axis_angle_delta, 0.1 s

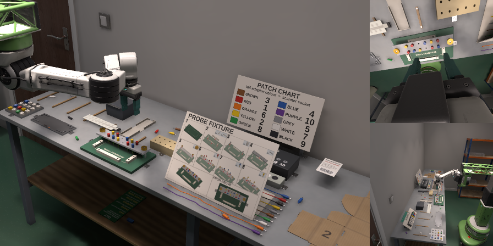R 718 -193 222, 0 0 -100, 1 -100 0, 60. Base. Camera -480 -1333 1079, 71 50 -49, 59 -81 3

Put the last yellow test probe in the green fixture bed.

done
